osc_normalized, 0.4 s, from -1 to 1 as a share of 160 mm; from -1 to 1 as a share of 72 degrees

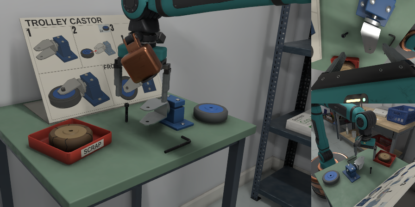R 571 325 954, 0 1 -100, -52 -85 0, 110. Camera -197 516 1216, 90 -27 -34, -27 -96 4

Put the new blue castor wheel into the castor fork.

[0.158, -0.641, 0.015, 0.001, -0.002, -0.205, -0.99]
